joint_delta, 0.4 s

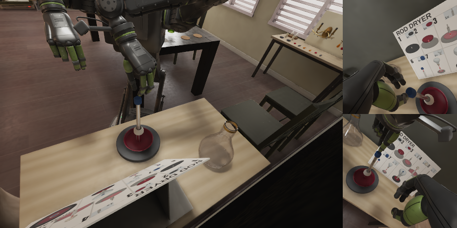R joints 103 40 -81 114 -95 71 -144, 445 -55 1088, 0 -1 -100, 74 67 -1, 19, tips 15 30 124, 24 64 125, 6 64 125, -10 40 66, -21 39 59. L joints 125 22 -117 102 -87 98 -49, 480 152 1063, -1 0 -100, -47 -88 0, 16, tips 15 -31 124, 24 -62 125, 6 -62 125, -10 -40 66, -22 -40 59. Torso joints 407. Base. Camera 869 276 1379, -70 -1 -71, -15 98 13

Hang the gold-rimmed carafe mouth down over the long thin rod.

R500500500500500500500501t500500500i500500500m500499500r500500500l501500500 L504500503496503504495501t500500500i500499500m501501500r500500500l501501501 B500500500
